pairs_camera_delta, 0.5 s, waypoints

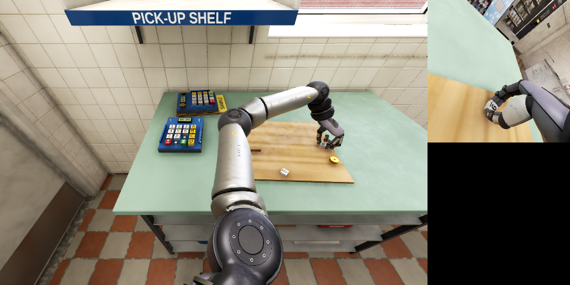R 403 2 609, 0 71 71, 79 43 -43, 16, tips 13 25 104, 20 53 105, 5 54 105, -9 34 53. Base. Head -67 45. Camera 458, 0 -71 -70

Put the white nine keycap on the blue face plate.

position x=-37 y=-38 z=-35 rotation rx=-0.1 ry=-16.0 rz=-16.0 grip=-15 thumb thumb_x=+1 thumb_y=+9 thumb_z=-2 index index_x=-1 index_y=-5 index_z=-1 middle middle_x=+0 middle_y=-4 middle_z=-1 ring ring_x=+0 ring_y=+0 ring_z=-3 | base forward=+0 left=+0 turn_left=+0.0
